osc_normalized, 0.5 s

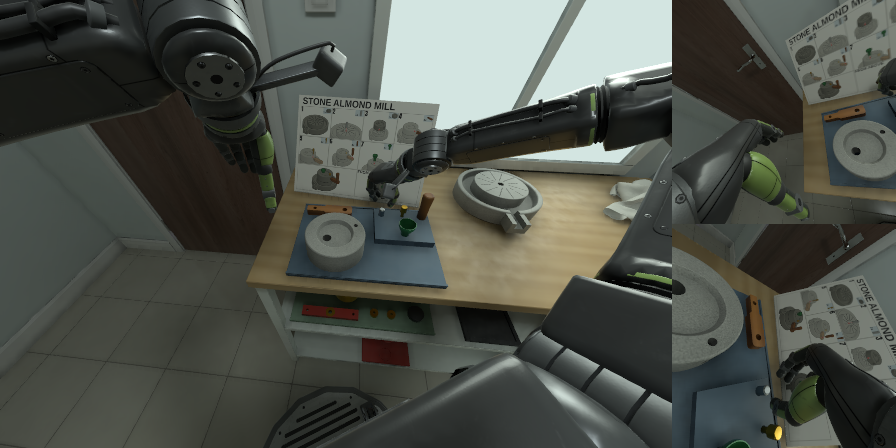R 501 -326 88, 10 -24 -96, 93 37 1, 30, tips 15 24 124, 24 69 126, 6 69 125, -10 40 66, -21 39 60. L 425 -32 265, 0 0 -100, -100 0 0, 96, tips 15 12 123, 21 -106 124, 4 -106 125, -13 -107 122, -28 -104 102. Base. Camera 97 -31 478, 66 -25 -71, -36 -93 0

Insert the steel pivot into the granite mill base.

[-0.014, 0.004, -0.184, 0.000, 0.000, 0.000, 0.77, 0.004, 0.059, -0.011, -0.006, -0.040, -0.011, 0.000, -0.033, -0.010, 0.000, 0.000, 0.000, -0.001, 0.000, -0.007, 0.000, 0.000, 0.000, 0.000, 0.000, 0.000, -1.00, 0.000, 0.000, 0.000, 0.000, 0.000, 0.000, 0.000, 0.000, 0.000, 0.000, 0.000, 0.000, 0.000, 0.000, 0.000, 0.000, 0.000, 0.000]
